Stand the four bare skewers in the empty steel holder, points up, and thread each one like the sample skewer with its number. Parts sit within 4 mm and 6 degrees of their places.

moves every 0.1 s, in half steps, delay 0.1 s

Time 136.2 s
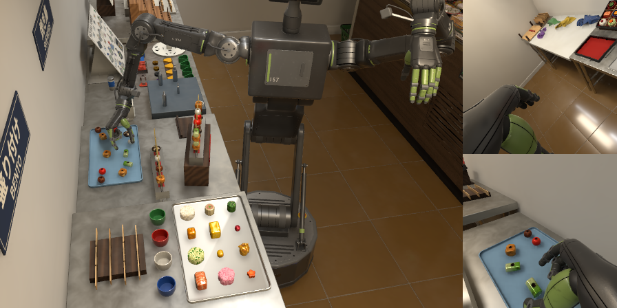C538 R405773611538581456429495430038t515511624i515584626m507543574r490540566l478539559e430669650 L627649520501600500505500600096t515512623i521394624m504394625r487393622l472396602e672646588

R501494497505448508500
R501494497505446508500
R501494497505446508500
R501494497505448508500
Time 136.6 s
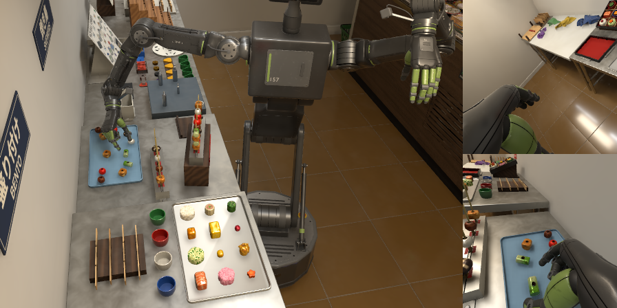C538 R405773611546585476462494408038t515511624i515584626m507543574r490540566l478539559e429672647 L627649520501600500505500600096t515512623i521394624m504394625r487393622l472396602e672646588

R502496496505448508500
R502496496505448508500
R502496499504454507500
R500494500504460507500
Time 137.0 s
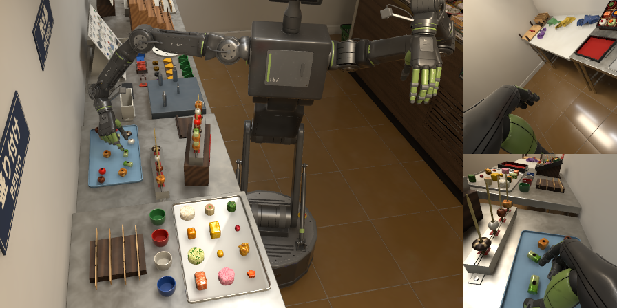C538 R405772610546589497500497400038t515511624i515584626m507543574r490540566l478539559e428677644 L627649520501600500505500600096t515512623i521394624m504394625r487393622l472396602e673646588

R502496499503466505500
R502496499502470506500
R503498501500482504500
hold
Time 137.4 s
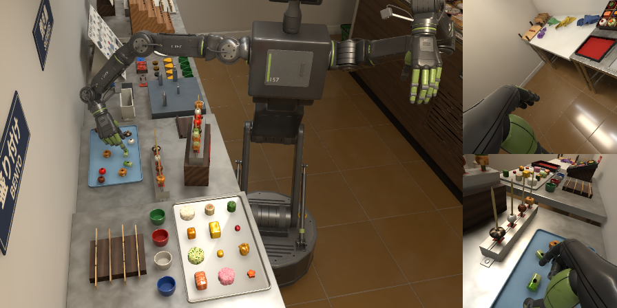C538 R404772611541590511527500404038t515511624i515584626m507543574r490540566l478539559e428680642 L627649520501600500505500600096t515512623i521394624m504394625r487393622l472396602e673646588

hold
hold
R504510495500514500500t500505501i500496500
R506524491500524500500
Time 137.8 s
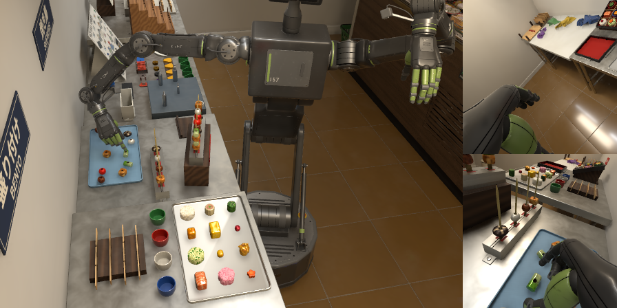C538 R404772610540591512528500404038t515511624i515583626m507543574r490540566l478539559e428681642 L627649520501600500505500600096t515512623i521394624m504394625r487393622l472396602e673646588

R507534493500524500500t500504500i500496500
R505534497500520500500t500503500i500495500
R503530498t500504500i500495500
R503520501i500494500
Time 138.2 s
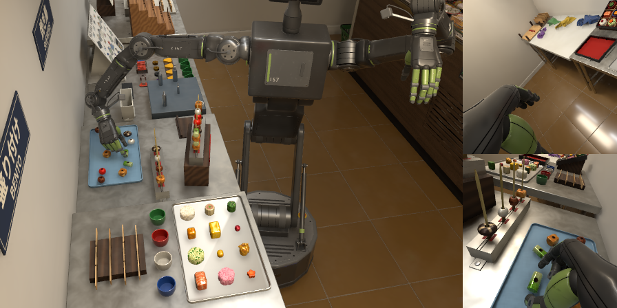C538 R405780609542590506512500401029t515516625i515577626m507543574r490540566l478539559e428683642 L627649520501600500505500600096t515512623i521394624m504394625r487393622l472396602e673646588

R503510501t500504500i500494500
Rt500505500i500494500
Rt500505500i500493500
Rt500505500i500493500
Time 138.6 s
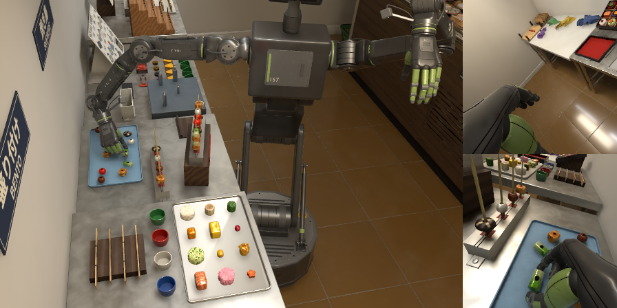C538 R406782608542591505512500401020t515522625i515570626m507543574r490540566l478539559e428685641 L627649520501600500505500600096t515512623i521394624m504394625r487393622l472396602e673646588

R501496502t500506500i500493500
R501494502t500504499i500495499
Rt500506498i501495498m500500498r500501498l501500498
R503494501i501495498m500500497r500500497
